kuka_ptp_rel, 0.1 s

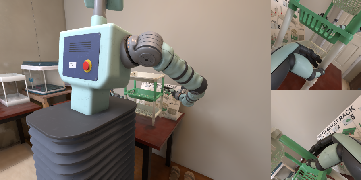R joints 55 43 -71 55 -2 72 124, 560 -120 884, -33 92 19, 94 34 1, 12, tips 14 24 105, 21 47 106, 6 49 106. L joints 45 47 -70 65 -35 72 114, 417 134 755, -63 -73 -26, -75 66 -1, 10, tips 13 -26 104, 20 -49 105, 5 -49 105. Torso joints 222. Base. Camera -375 -476 1109, 81 53 -24, 55 -83 2

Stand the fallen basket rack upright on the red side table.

R: PTP_REL {A1 -0.04, A2 -0.89, A3 -0.19, A4 -1.66, A5 -0.46, A6 1.10, A7 -0.47}
R: GRIP(0.0)
L: PTP_REL {A1 -0.08, A2 -0.74, A3 -0.15, A4 -1.33, A5 -0.18, A6 0.68, A7 -0.76}
L: GRIP(0.0)
